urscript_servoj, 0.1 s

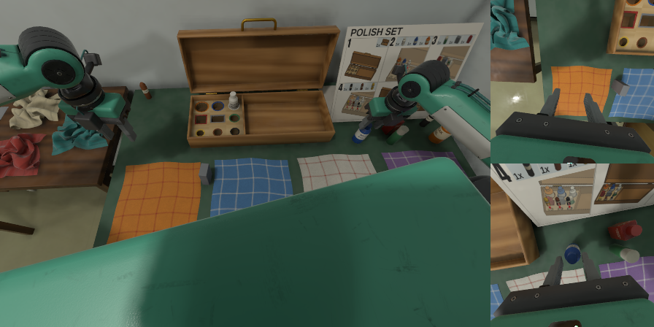R joints -20 65 17 120 61 -89 32, 422 -517 869, 17 -4 -98, -21 -98 0, 38. L joints 92 50 -93 120 90 -88 50, 492 203 981, 0 1 -100, -34 -94 -1, 48. Torso joints 637. Base. Head -15 62. Camera 116 -18 1409, 45 -12 -88, -26 -97 0
servoj([-0.3573, 1.1296, 0.3053, 2.0862, 1.0729, -1.5450, 0.5527]) # right
rq_move(167) # right
servoj([1.6043, 0.8682, -1.6310, 2.0902, 1.5667, -1.5361, 0.8738]) # left
rq_move(143) # left
set_torso([0.637])
set_base([0.000, 0.000, 0.0000])
set_head([-0.2629, 1.0827])

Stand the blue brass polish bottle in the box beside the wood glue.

servoj([-0.3565, 1.1292, 0.3025, 2.0831, 1.0726, -1.5430, 0.5511]) # right
rq_move(174) # right
